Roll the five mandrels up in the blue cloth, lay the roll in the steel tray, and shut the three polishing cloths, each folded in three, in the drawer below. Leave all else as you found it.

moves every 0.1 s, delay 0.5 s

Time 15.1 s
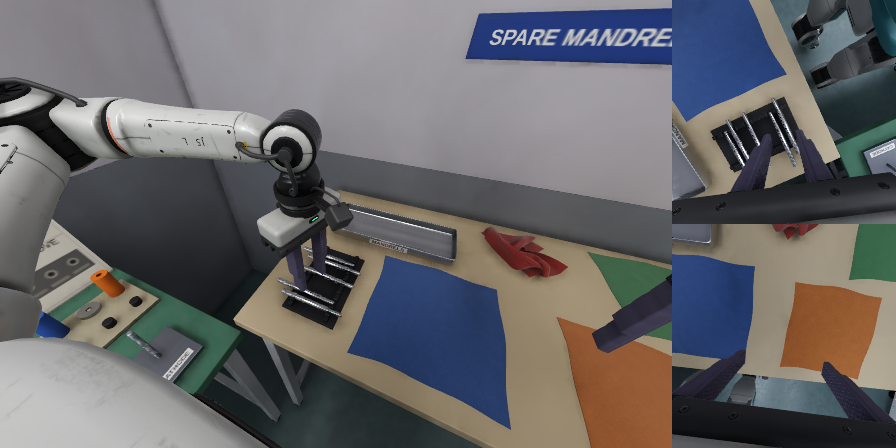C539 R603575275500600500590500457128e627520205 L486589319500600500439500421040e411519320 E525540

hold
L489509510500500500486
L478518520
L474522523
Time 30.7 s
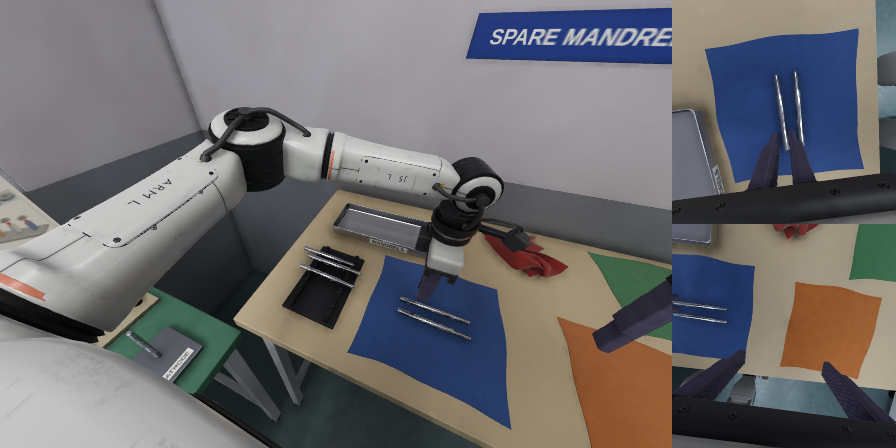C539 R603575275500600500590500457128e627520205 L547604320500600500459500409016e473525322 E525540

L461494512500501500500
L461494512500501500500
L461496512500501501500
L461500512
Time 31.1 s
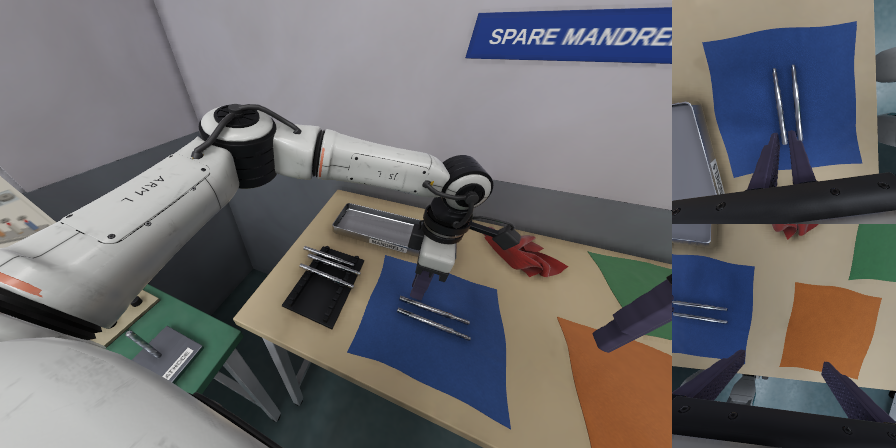C539 R603575275500600500590500457128e627520205 L540603322500600500459500409018e463524325 E525540

L460503512e464500499
L460503513e464500497
L461503513e464501495
L461503512e464502493
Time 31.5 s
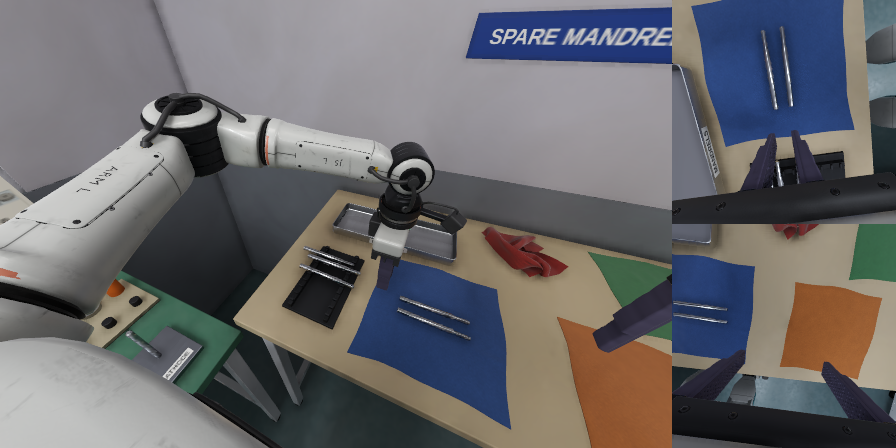C539 R603575275500600500590500457128e627520205 L522601328501600500458501409026e445523328 E525540

L467507511
L478514508
L489517504
L496516502
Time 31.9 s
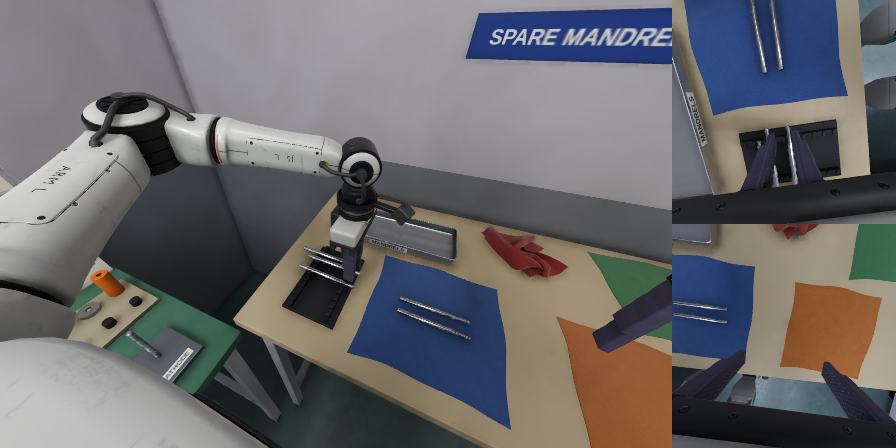C539 R603575275500600500590500457128e627520205 L505602334500600500457500410026e428523326 E525540

L499513501
L500510500
L500506500
L500503500
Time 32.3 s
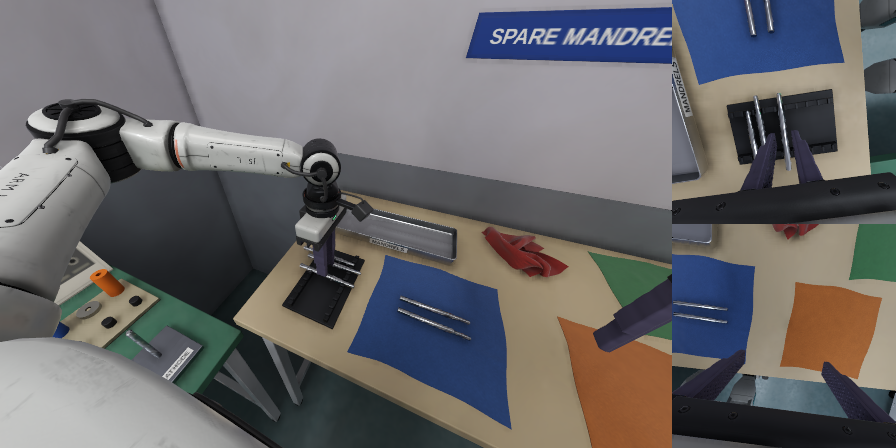C539 R603575275500600500590500457128e627520205 L492606338500600500457500410026e419526325 E525540

hold
hold
hold
L500500500500500500474
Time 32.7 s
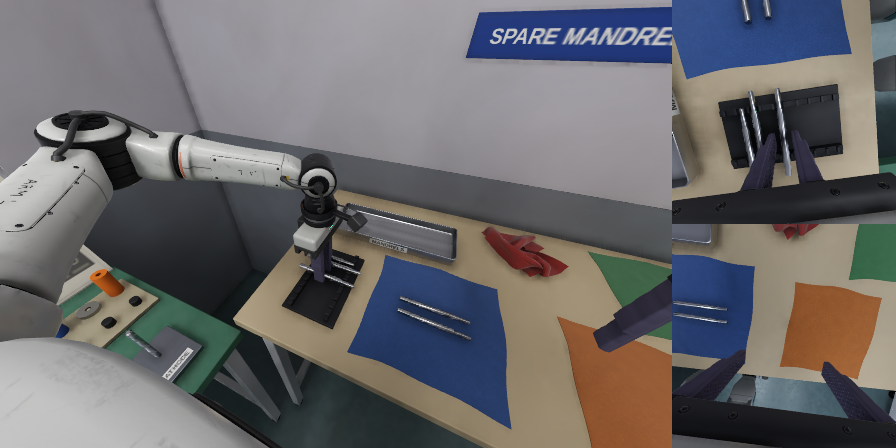C539 R603575275500600500590500457128e627520205 L492611338500600500457500410026e420528325 E525540

hold
hold
hold
hold
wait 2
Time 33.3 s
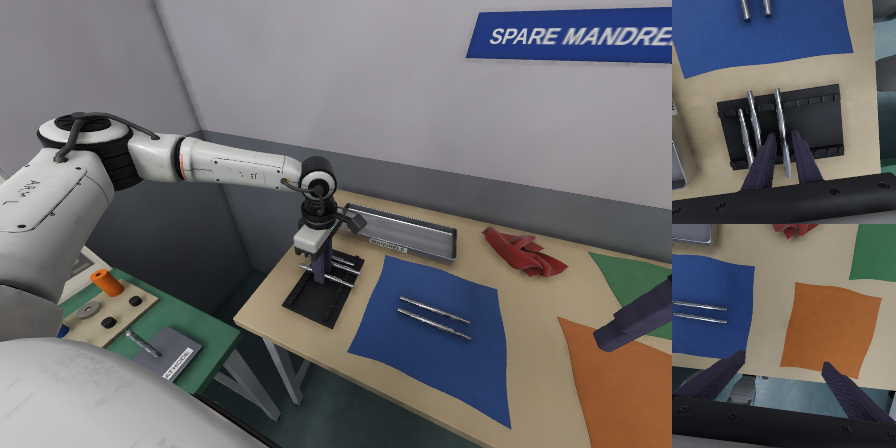C539 R603575275500600500590500457128e627520205 L492612338500600500457500410025e420528325 E525540

hold
L500495499
L501489499
L502482500
L505478499
L516483497
L529492494
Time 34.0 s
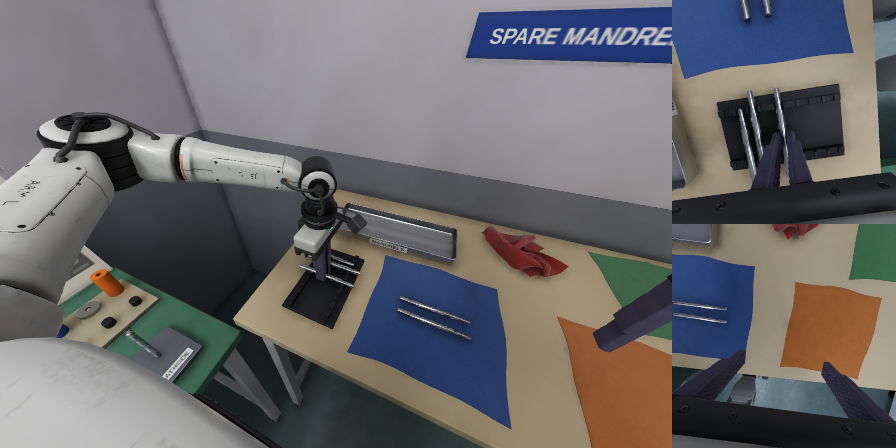C539 R603575275500600500590500457128e627520205 L492610338500600500457500410011e420527325 E525540

L534496493500499500500e531493506
L534496494
L534496494
L534497493
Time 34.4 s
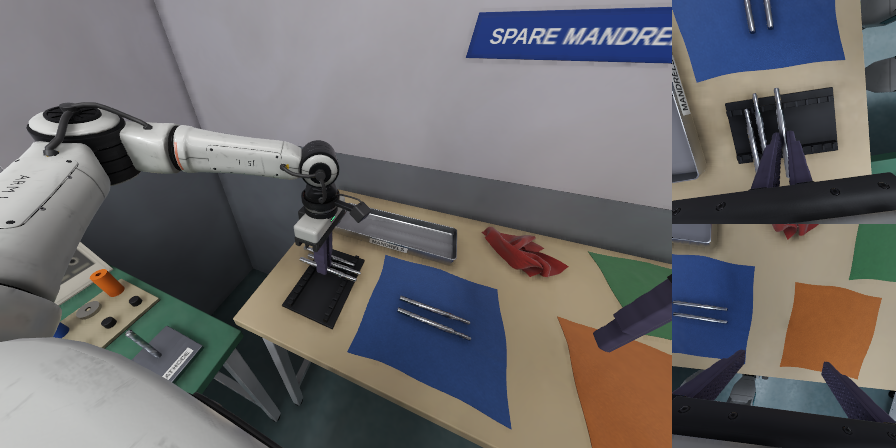C539 R603575275500600500590500457128e627520205 L497603337500600500457500410011e422524325 E525540

L534496493500499499500
L534497494
L534501494
L534505493
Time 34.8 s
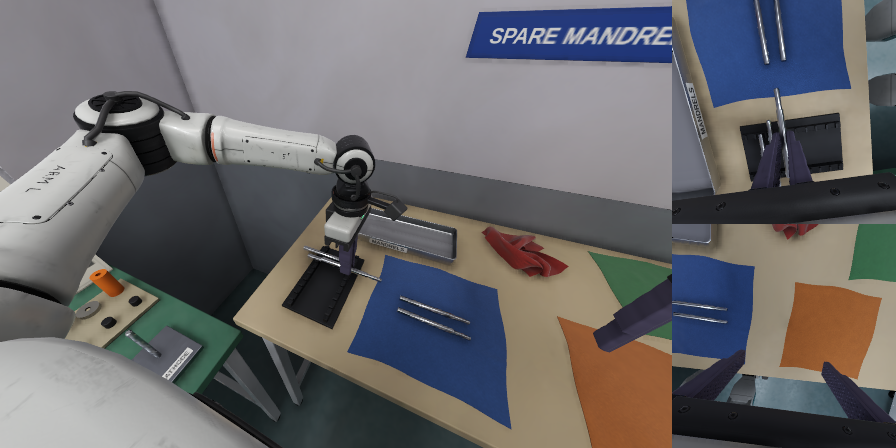C539 R603575275500600500590500457128e627520205 L510602334500600500458500409011e437522328 E525540

L534508493
L534508494
L533507494
L533507494
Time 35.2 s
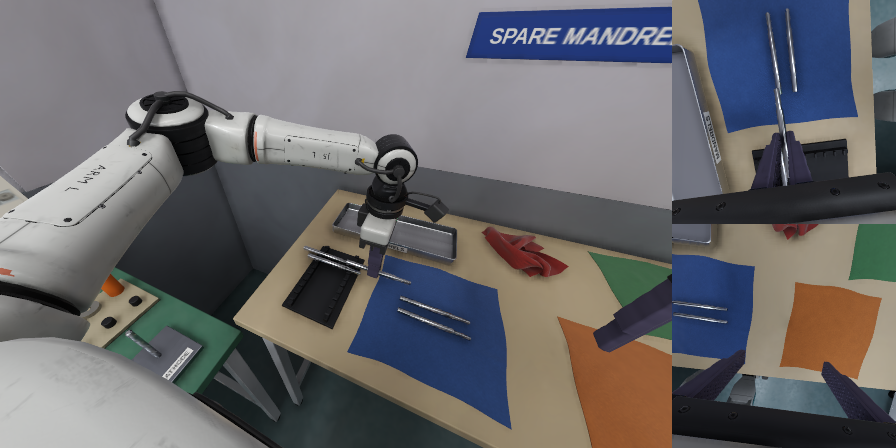C539 R603575275500600500590500457128e627520205 L527601331500600499459499409011e451523327 E525540

L534507494
L533509493
L526512493
L517516494
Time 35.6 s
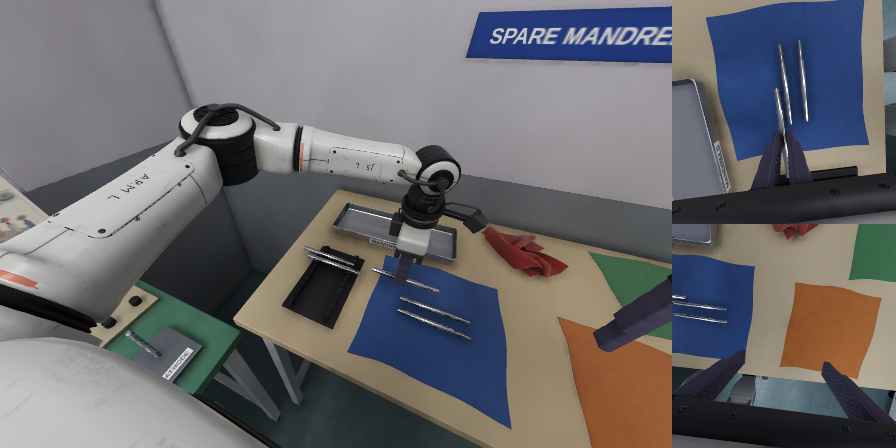C539 R603575275500600500590500457128e627520205 L540604328500600499459499409011e466526324 E525540

L509516497
L503514499
L500510500
L499506500
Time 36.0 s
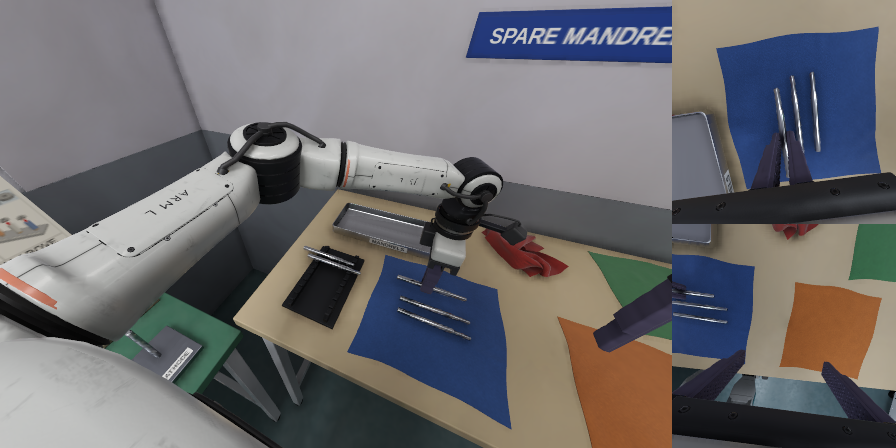C539 R603575275500600500590500457128e627520205 L554609325500600499459499409011e480530319 E525540

L500503500
hold
L500500500
hold
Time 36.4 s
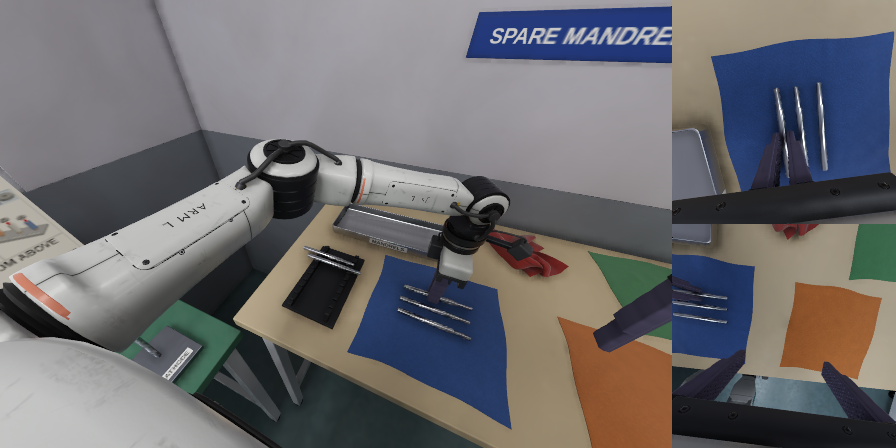C539 R603575275500600500590500457128e627520205 L556615324500600500459500409011e482534318 E525540

hold
L500500500500500500510
L500500500500500500505
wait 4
L500496500
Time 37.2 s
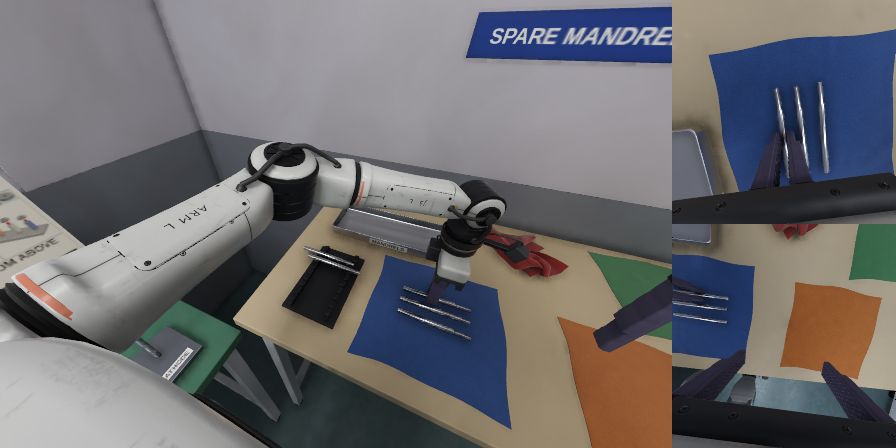C539 R603575275500600500590500457128e627520205 L556616324501600500459500409011e482534318 E525540

L499488501500500501500
L493479504
L482471507e483478508
L481475508e480479508
L490488504e490492504
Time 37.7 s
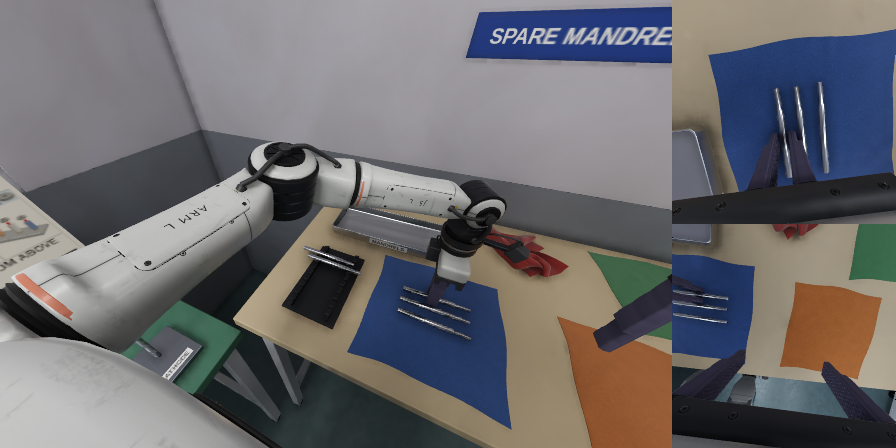C539 R603575275500600500590500457128e627520205 L556616324501600500459500409016e482534318 E525540

L498498500
hold
hold
L483499508500500500510
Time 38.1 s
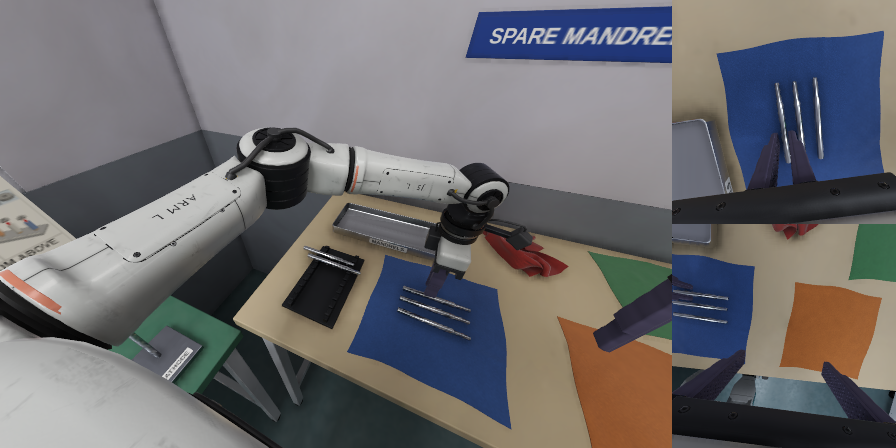C539 R603575275500600500590500457128e627520205 L551605327500600500459500409016e477526320 E525540

L467497516
L461495519
L461495518
L462496517
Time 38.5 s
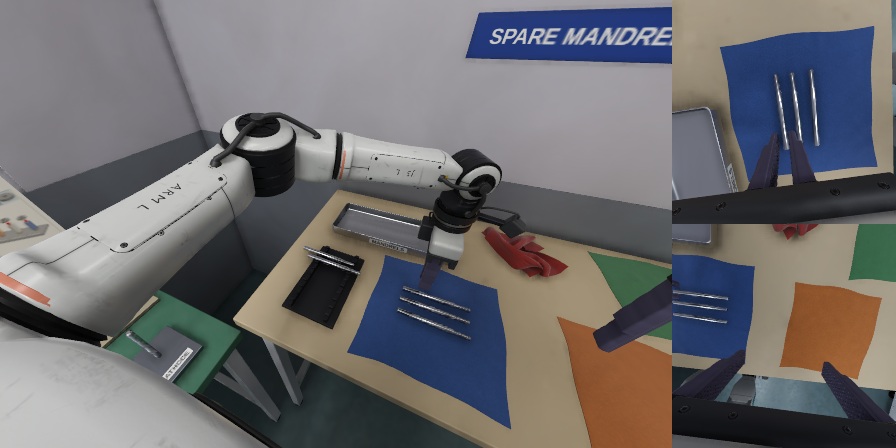C539 R603575275500600500590500457128e627520205 L550604327500600500459500409016e476527321 E525540

L462496517500501501500
L461496518
L461496518
L462498518
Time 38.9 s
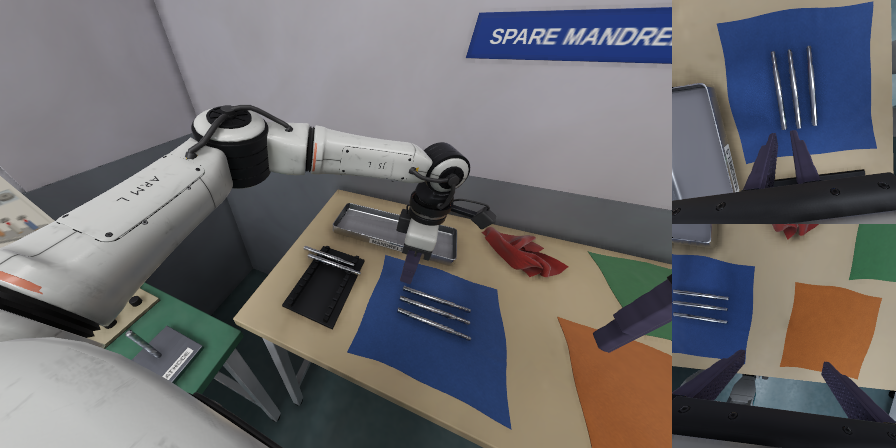C539 R603575275500600500590500457128e627520205 L537603333500600500459500409026e460525326 E525540

L462501518
L462503517
L462503517e470499496
L462502518
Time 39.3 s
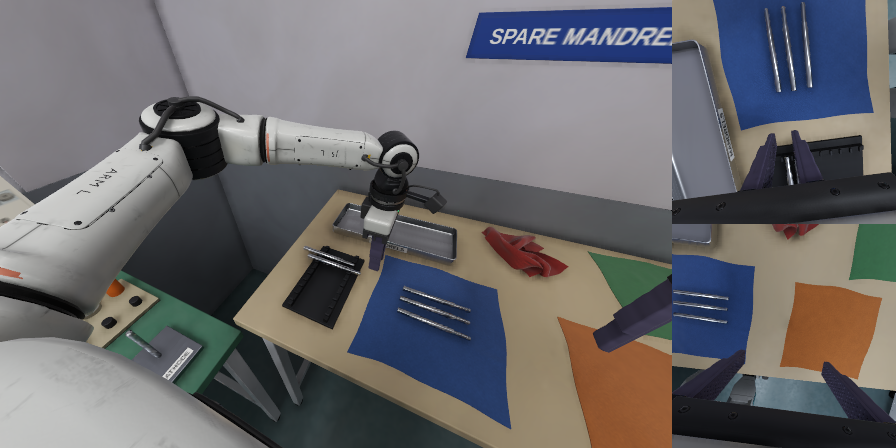C539 R603575275500600500590500457128e627520205 L519601341500600500458500409026e444524328 E525540

L462502518
L462503517
L464503516
L473507512
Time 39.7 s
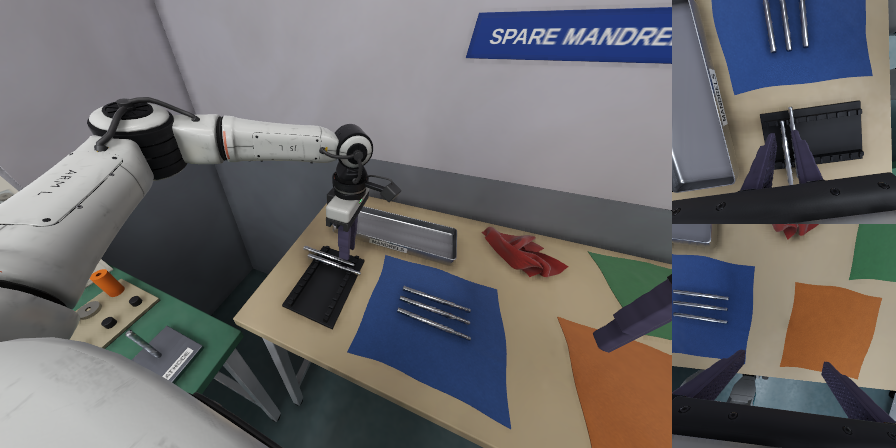C539 R603575275500600500590500457128e627520205 L503602349500600500458500409026e430524327 E525540

L483512508
L493513504
L498511501
L500510500
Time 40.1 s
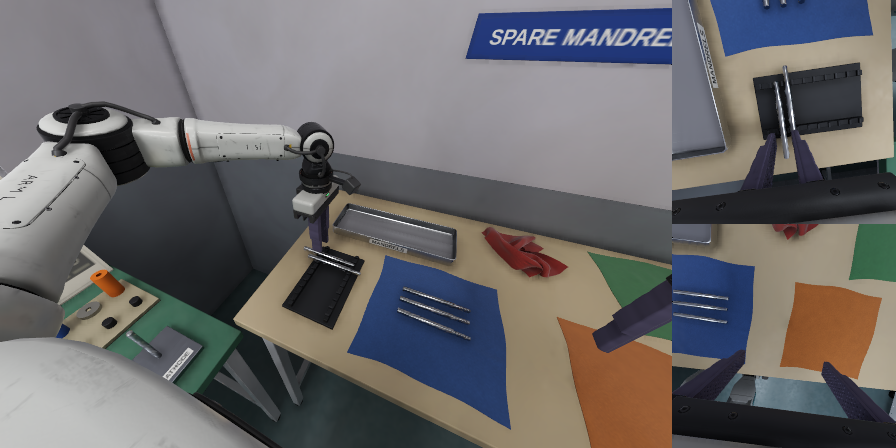C539 R603575275500600500590500457128e627520205 L484603358500600500458500409026e418526324 E525540

L500510500
L501509500
L501506500
L500503500
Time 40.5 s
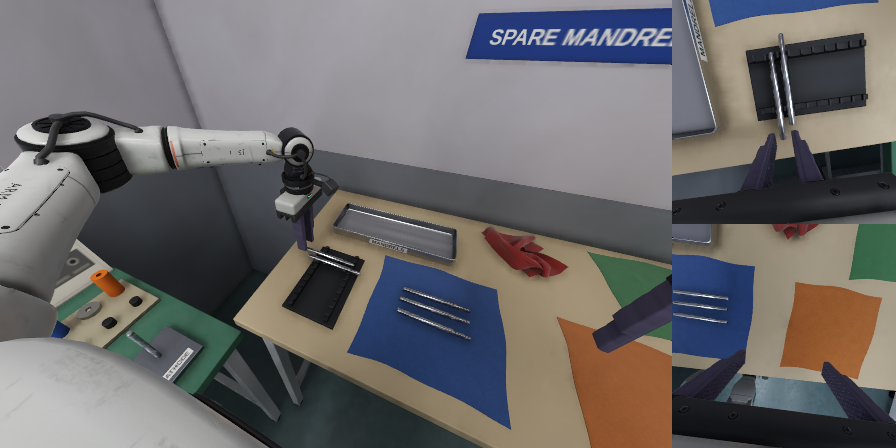C539 R603575275500600500590500457128e627520205 L479608360500600500458500409026e415528324 E525540

hold
hold
hold
L500500500500500500474
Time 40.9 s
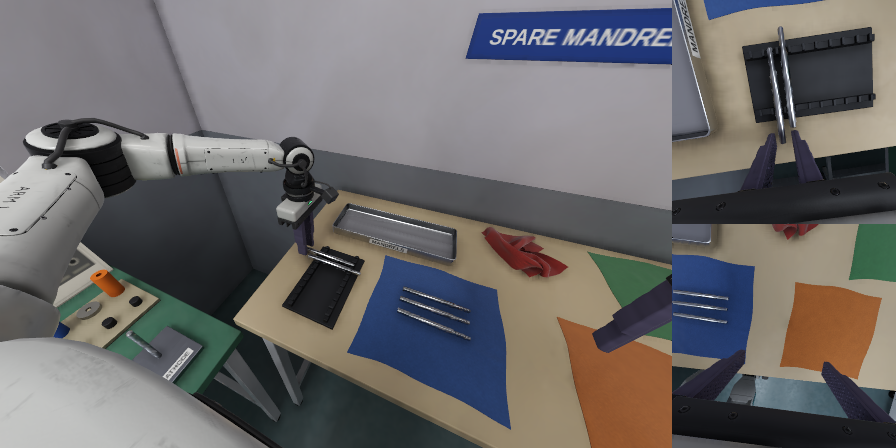C539 R603575275500600500590500457128e627520205 L480612360500600500458500409026e416530324 E525540

hold
hold
hold
hold
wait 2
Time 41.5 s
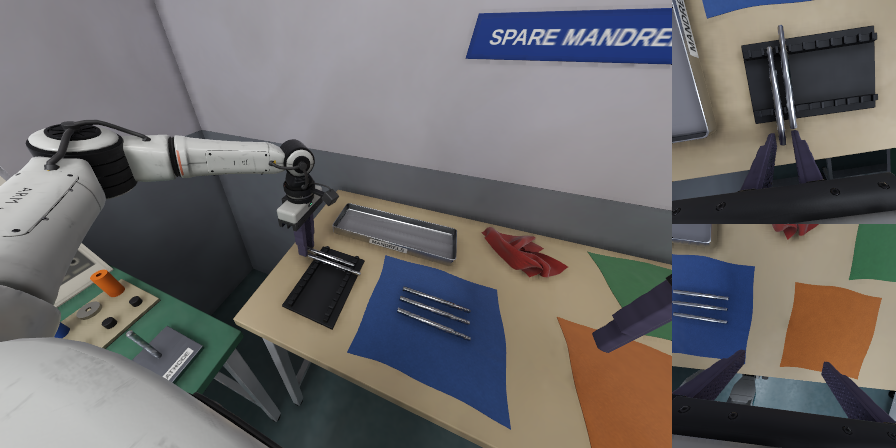C539 R603575275500600500590500457128e627520205 L479612360500600500458500409026e416530324 E525540

hold
L500495500
L500489499
L502482499
L505478498
L517484494e512489503
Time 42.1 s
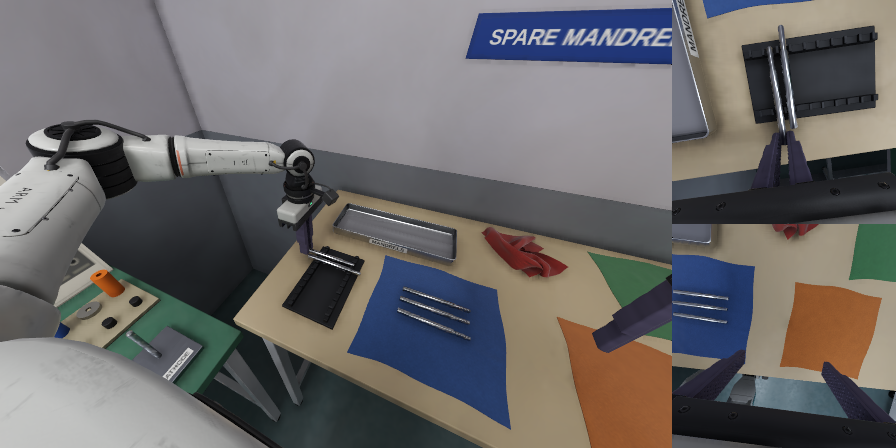C539 R603575275500600500590500457128e627520205 L479612360500600500458500409011e416530324 E525540

L530492490
L535495488
L536496488500499499500
L535497488
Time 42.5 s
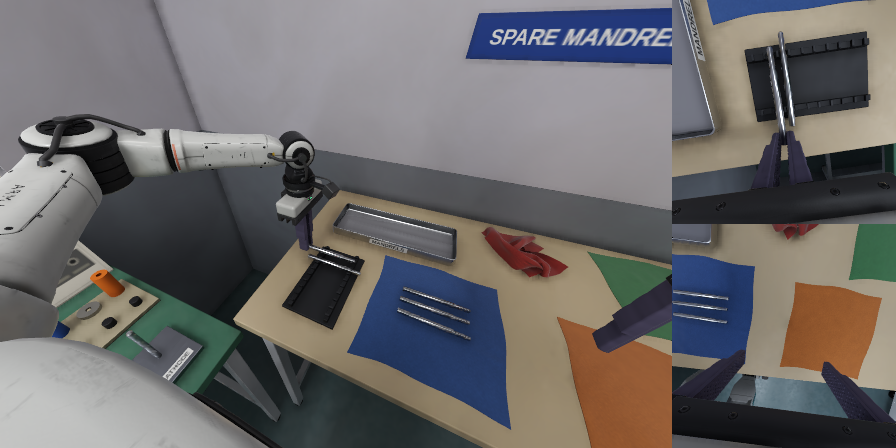C539 R603575275500600500590500457128e627520205 L481604359500600500458500409011e416528324 E525540

L535496488
L535496488
L535497488
L535501488
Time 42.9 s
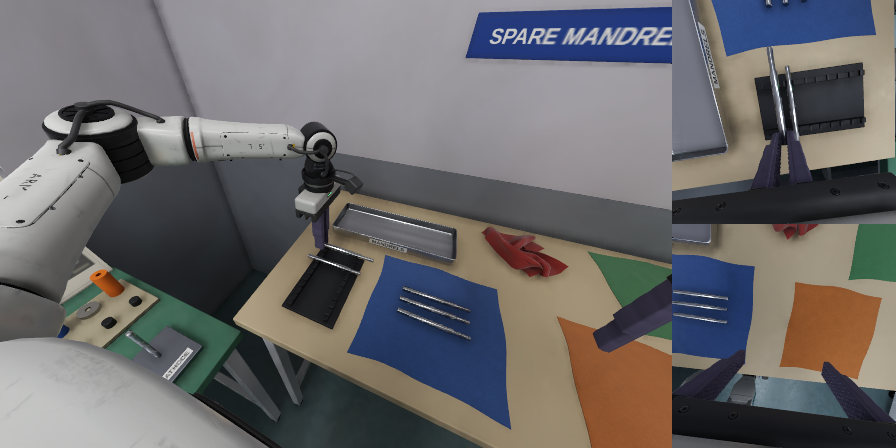C539 R603575275500600500590500457128e627520205 L494602355499600500459500409011e426525326 E525540

L535505488
L535507488
L535508488
L535508488e532503496
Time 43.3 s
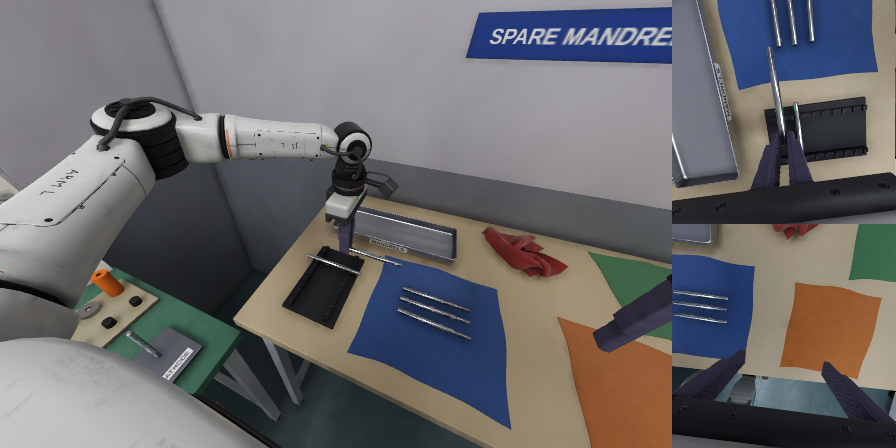C539 R603575275500600500590500457128e627520205 L512601349499600500459500409011e439524328 E525540

L535507488e532502494
L535507488
L534508488
L527512490
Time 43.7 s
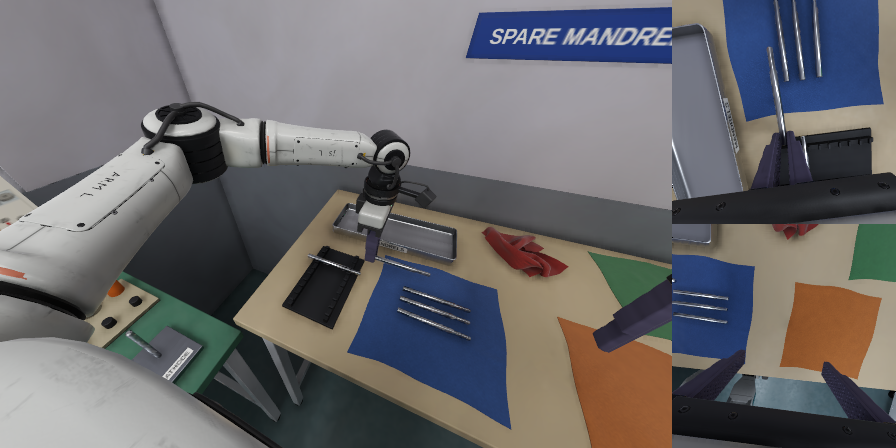C539 R603575275500600500590500457128e627520205 L528604343499600500459500409011e453526327 E525540

L518516493
L508517497
L502514499
L500510500
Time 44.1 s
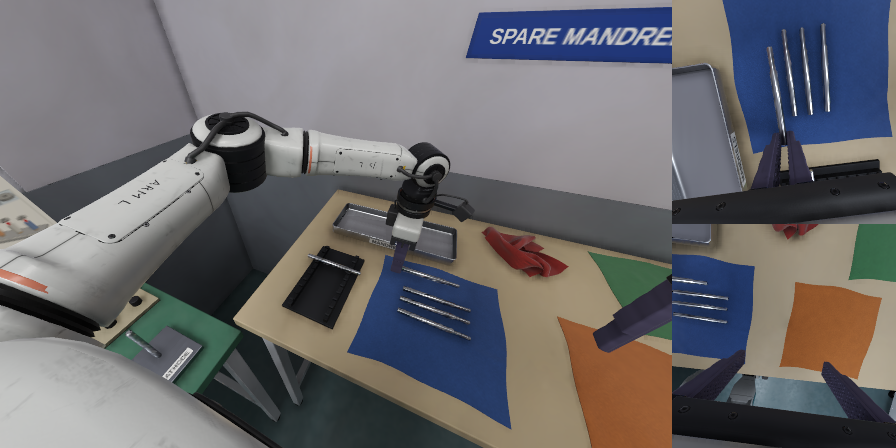C539 R603575275500600500590500457128e627520205 L541607338499600500459499409011e468528324 E525540

L500506500
hold
L500501500
hold
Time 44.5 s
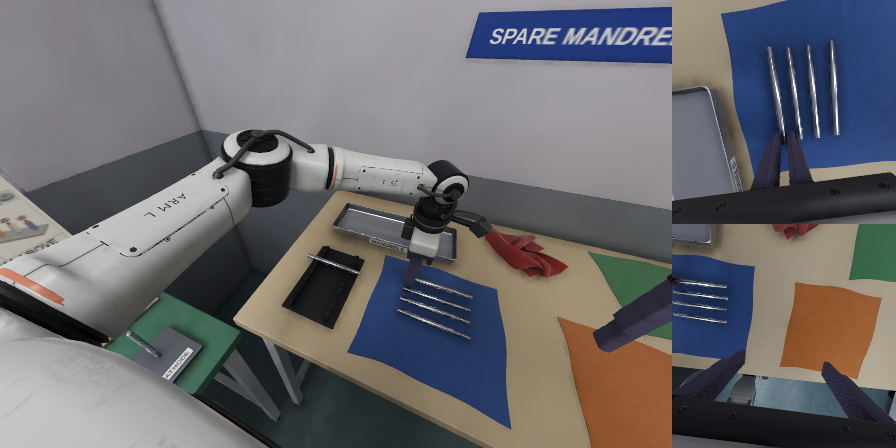C539 R603575275500600500590500457128e627520205 L546614336500600500459500409011e473533322 E525540

hold
hold
L500500500500500500510
L500500500500500500504
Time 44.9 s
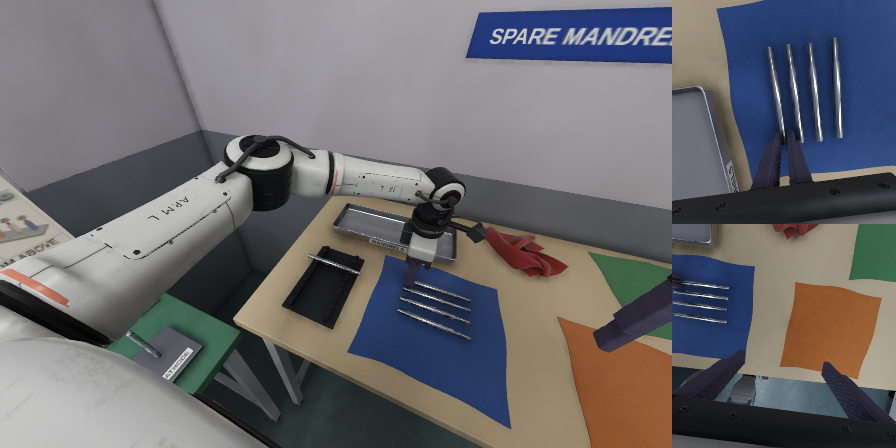C539 R603575275500600500590500457128e627520205 L546616336500600500459500409011e473534322 E525540

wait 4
L500499500
L500491500
L500483499500499500500
L505479492
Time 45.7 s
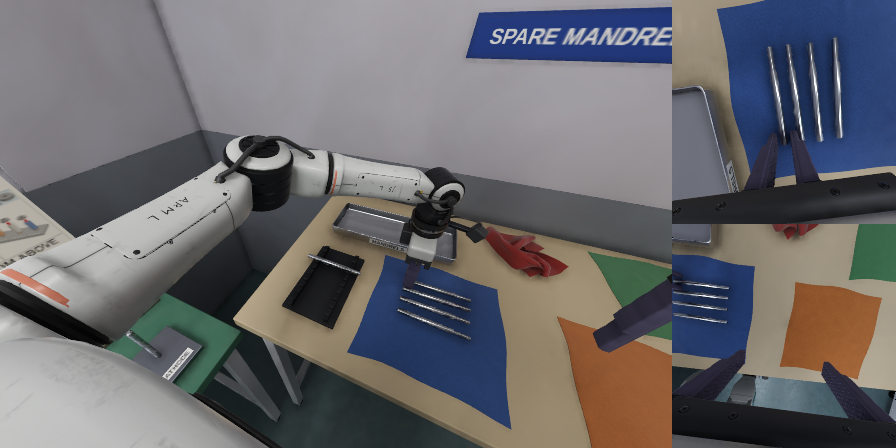C539 R603575275500600500590500457128e627520205 L546616336500600500459500409015e473534322 E525540

L509480486
L507487489
hold
hold
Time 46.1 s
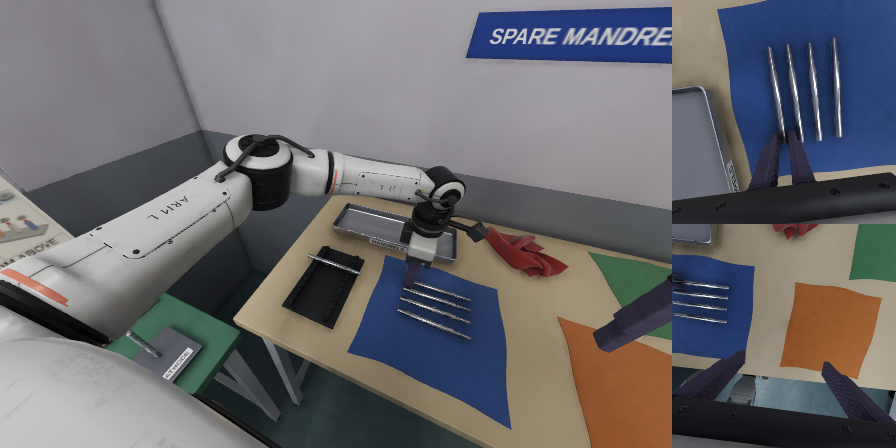C539 R603575275500600500590500457128e627520205 L546614336500600500459500409015e473532322 E525540

hold
L503502492500500500540
L506504484500501501540
L508505481500501501540
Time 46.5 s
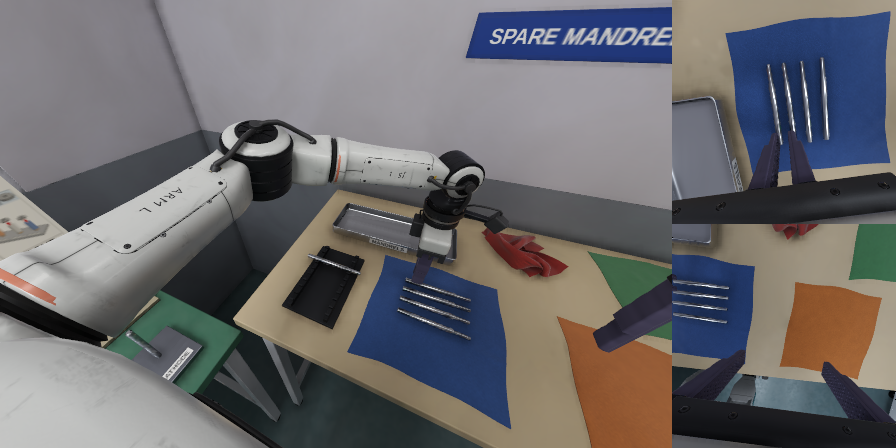C539 R603575275500600500590500457128e627520205 L548607332500600500460500408015e474529322 E525540

L507505482500500500540
L505505487500500500540
L504505491500500500540
L504505493500500500540
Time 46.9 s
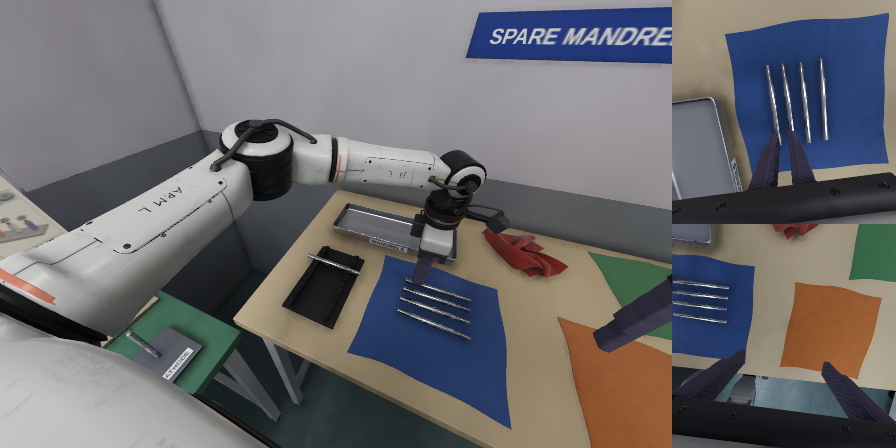C539 R603575275500600500590500457128e627520205 L549607330500600500460500409019e476529321 E525540

L503506494500500500531
L502510496
L501513498
L500511500
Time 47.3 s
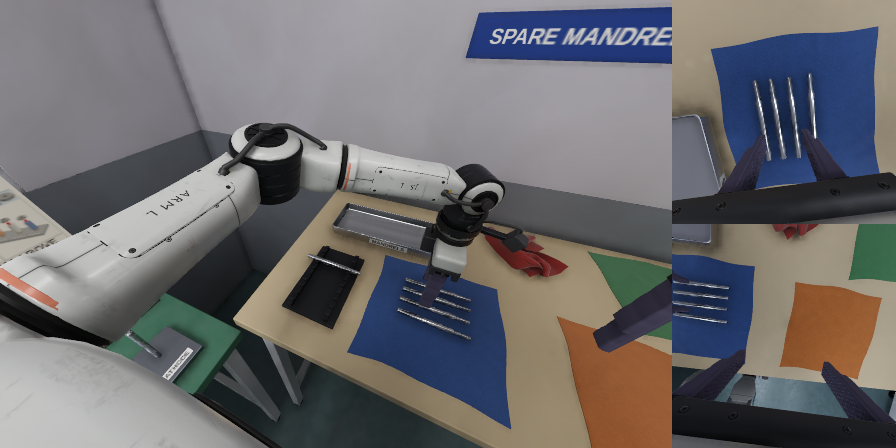C539 R603575275500600500590500457128e627520205 L552609323499600500459500409081e479530320 E525540

L500508500
L500504500
hold
hold
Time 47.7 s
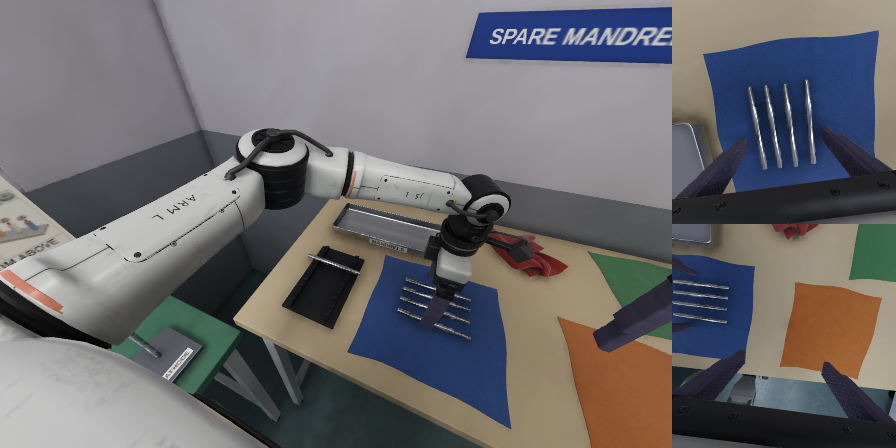C539 R603575275500600500590500457128e627520205 L553613321499600500459500409122e480532319 E525540

L500499501500500499497
L500499502500500499496
L500499502
L501500502500500500497
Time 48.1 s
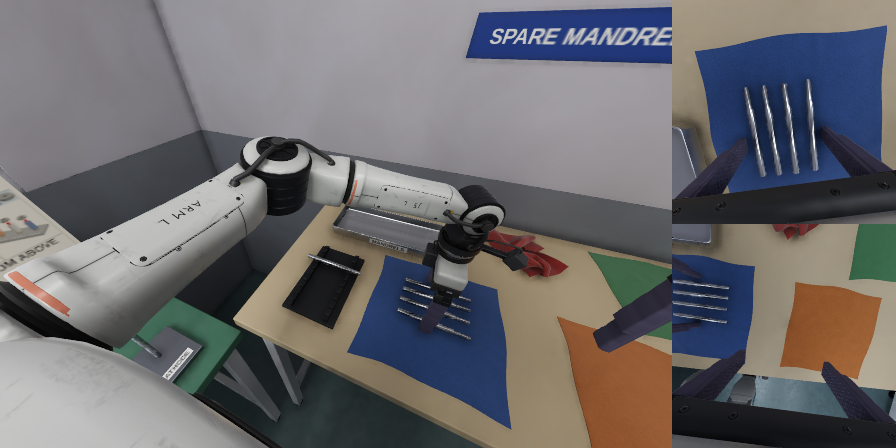C539 R603575275500600500590500457128e627520205 L553616321499600500459500409122e480533319 E525540

L501500502
L501500502500500500497
L501500503
L501500503500500500497
